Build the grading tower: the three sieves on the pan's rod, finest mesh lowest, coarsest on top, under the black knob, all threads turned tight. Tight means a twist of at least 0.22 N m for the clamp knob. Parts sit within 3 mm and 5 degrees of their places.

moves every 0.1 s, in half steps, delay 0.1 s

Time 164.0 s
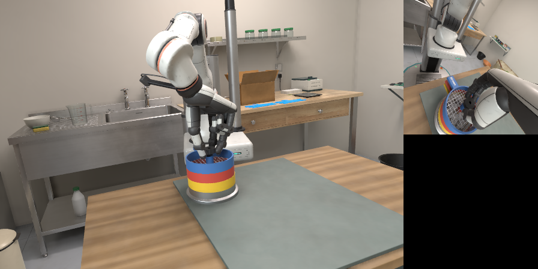C515 R499558438500600501565500576027t523543676i534592678m509590677r486561580l469559572e493472509

R497498503498496499500t500499500i500501500m500501500
R497500503500494500500i500501500m500501500
R499500502500488500500t501498500i500502500m500502500
R499498502500464500500t501498500i500502500m500502500
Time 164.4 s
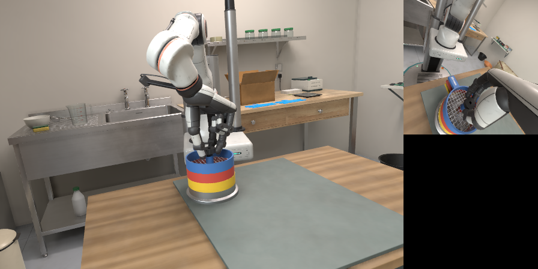C515 R499558438500600501562500579031t522541676i534594678m509592678r486561580l469559572e493472509

R499496502500440500500t500495500i500505500m500506500r500499502l500499502
R502498501500424500500t499495500m500506500r500500505
R504500502502414501500m500505500r500498505l501497507
R504498502501404503500t499498500m500501500r500498509l501499504
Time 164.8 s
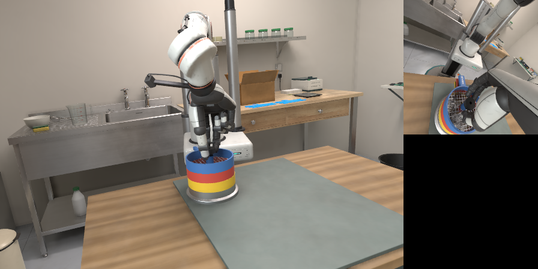C515 R499558438501600499519500598041t522536676i534599679m509599678r486560583l469558574e497474506

R503498503501396503500l501498507
R503496503501392503500t499499500r500499507l501499506
R503498503501392503500r500500503
R501498503501392503500r500499502
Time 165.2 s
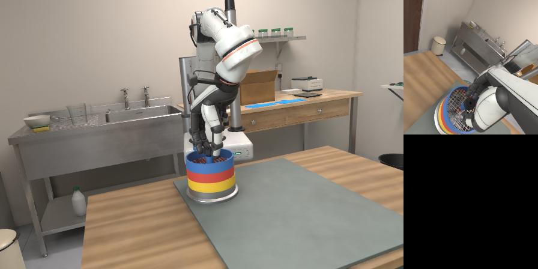C515 R499558438501600500444501583043t521535676i534599679m509599678r486558592l470556583e506470512

R500496504501394503500r500499501l500500501
R500496504500394500500
R500498504500396500500
R500498504497398501500
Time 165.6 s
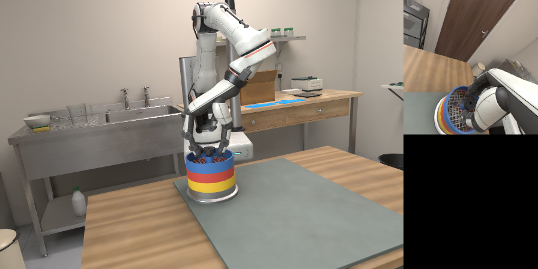C515 R499558438501600501401500517043t521535676i534599679m509599678r486557593l469556584e508460529

R502498505498398499500
R499496506498398499500
R499496506498402499500
R500498504496414498500
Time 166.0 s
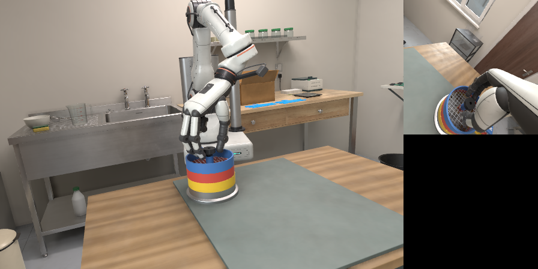C515 R499558439500600502413501451043t521535676i534599679m509599678r486557594l469556584e502453551

R500498504496424498500
R498498504498434499500
R498496504498444499500
R497498501497454497500
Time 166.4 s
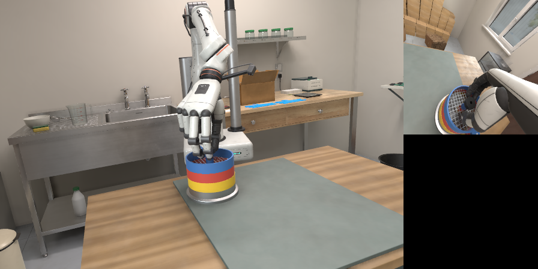C515 R499558439499600502460501408043t521535676i534599679m509599678r486557594l469556584e498452565

R497498501497460497500
R497498501498466499500
R497498501498470499500
R497498501499470497500
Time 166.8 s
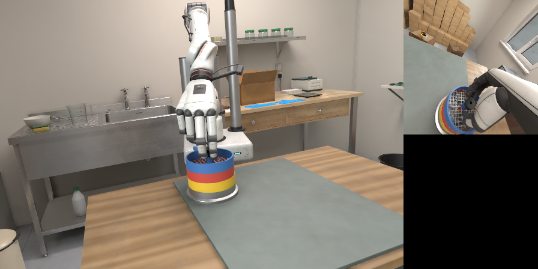C515 R499558439499600501486501401043t521535676i534599679m509599678r486557594l469556584e499452568

R497498501499472497500
R498498499499472497500
R497500501501470498500
R497500501500468500500
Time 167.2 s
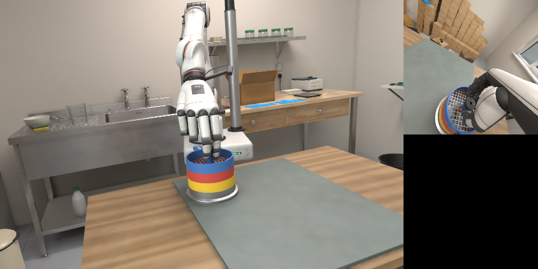C515 R499557439500600500511500401043t521535676i534599679m509599678r486557594l469556584e499452567

R499498502500464500500
R499498502501460498500
R498500499501456498500
R498500499499448497500
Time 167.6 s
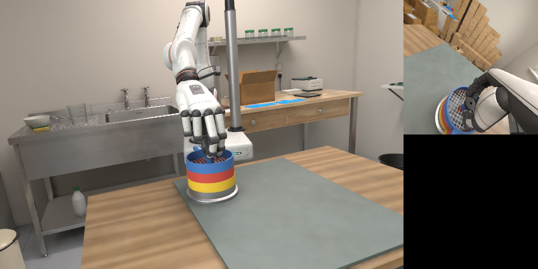C515 R499557439499600501539501408043t521535676i534599679m509599678r486557594l469556584e498452562

R497500501501442498500
R497500501501434498500
R497500501503428499500
R498500499503422499500
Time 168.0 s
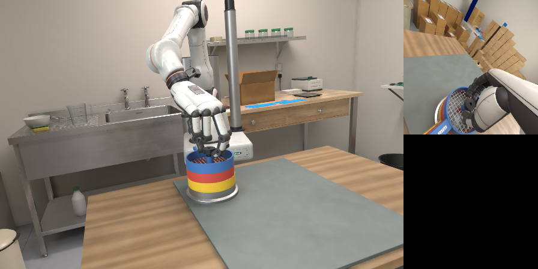C515 R499557439499600499576500435043t521535676i534599679m509599678r486557594l469556584e495453551

R496500498503414499500
R496502500503410499500
R497502501504410500500
R499500502504414500500
